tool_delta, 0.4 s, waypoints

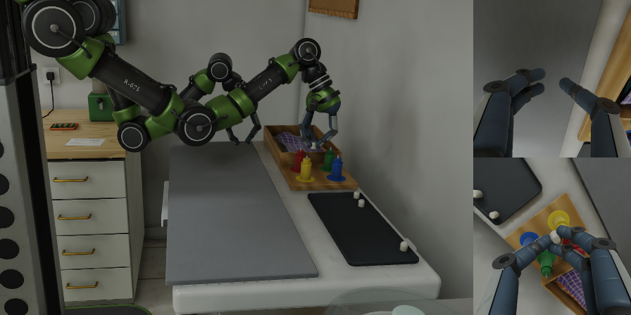R 223 379 1195, -9 100 -2, -91 -8 40, 0, tips 0 -8 144, 12 14 147, -12 0 143. L 26 433 1380, 0 100 0, 99 0 13, 19, tips 0 18 145, 12 -17 146, -12 -17 146. Base. Camera 513, 1 34 94, 100 -2 0

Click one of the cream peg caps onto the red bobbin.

R440544500496502500500t500509496i500483493m500498499 L500500500500500500501t500500500i500500500m500500500 B500500500
